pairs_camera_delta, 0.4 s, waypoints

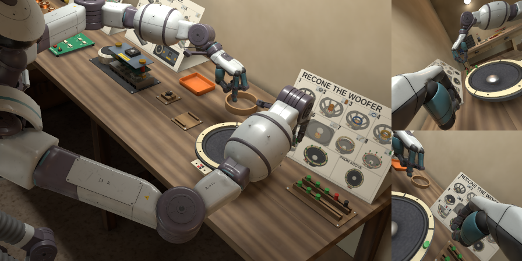R 309 25 1620, 1 76 65, 51 -56 65, 1, tips 22 48 153, 33 66 154, 9 74 154. L 138 -118 1828, 17 92 36, -78 -9 62, 0, tips 29 -54 100, 26 -59 153, 8 -55 93. Base. Camera 1172, 3 -80 -60

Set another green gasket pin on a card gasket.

R: position x=-55 y=-34 z=+66 rotation rx=+0.2 ry=-9.5 rz=-6.4 grip=-1 thumb thumb_x=-1 thumb_y=+7 thumb_z=-2 index index_x=+0 index_y=-2 index_z=-1 middle middle_x=+0 middle_y=-5 middle_z=-2 | L: position x=+0 y=+0 z=+1 thumb thumb_x=+1 thumb_y=-1 thumb_z=+0 index index_x=-1 index_y=-1 index_z=+0 middle middle_x=+0 middle_y=+0 middle_z=+0 | base forward=+0 left=+0 turn_left=+0.0
